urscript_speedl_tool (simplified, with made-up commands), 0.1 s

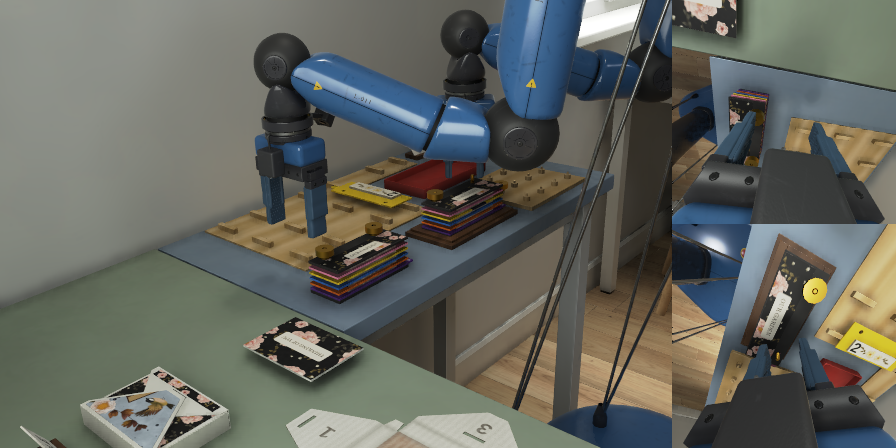R 193 416 1230, 1 100 1, -99 0 15, 41. L -80 404 1007, 0 100 0, -71 0 70, 75. Base. Camera 504, -2 38 93, 100 6 0

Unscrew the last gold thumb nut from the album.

right: speedl(in_tool([0.179, 0.103, 0.002, 0.00, 0.02, 0.74]), a=5)
right: rq_move(145)
left: speedl(in_tool([0.000, 0.000, 0.000, 0.00, 0.00, 0.00]), a=5)
left: rq_move(52)
set_base([0.000, 0.000, 0.00])
